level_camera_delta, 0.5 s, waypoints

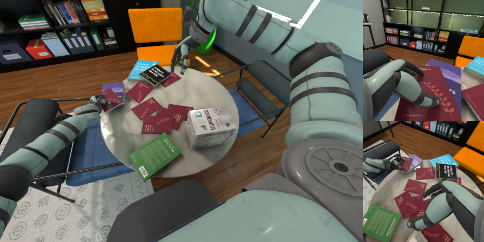R -2 280 404, -23 77 -60, -49 44 75, 41, tips 13 3 104, 13 75 105, 5 37 63. L -374 528 476, 36 63 69, 88 1 -47, 41, tips 15 -4 105, 13 -77 105, 5 -37 62. Base. Head -24 49. Camera 1335, 4 83 55, 100 -5 0

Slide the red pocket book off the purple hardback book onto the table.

R499501502500500500501t500500500i500501500m500500500 L502509451498519500468t499479499i502523499m500500497 B500500500 E500500
